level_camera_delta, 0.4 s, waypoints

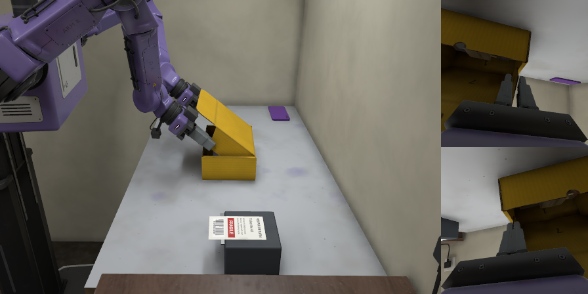R -27 436 936, 76 65 -2, 5 -2 100, 2. L -27 431 1150, 77 64 -2, 0 2 100, 16. Base. Camera 548, 0 43 90, 100 -1 0

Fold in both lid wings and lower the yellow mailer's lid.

R499502500500500498499 L472468544499501517485 B500500500
